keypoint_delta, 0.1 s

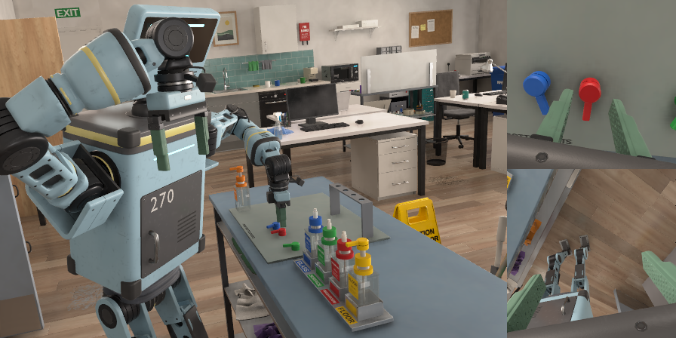R -144 180 826, 0 100 0, -49 0 -87, 110. L 49 604 1539, -1 100 0, 18 0 -98, 42. Base. Camera 1515, -2 25 97, 100 9 0

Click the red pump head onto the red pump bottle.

R501501500499499500499499500 L499502501500500500500500500
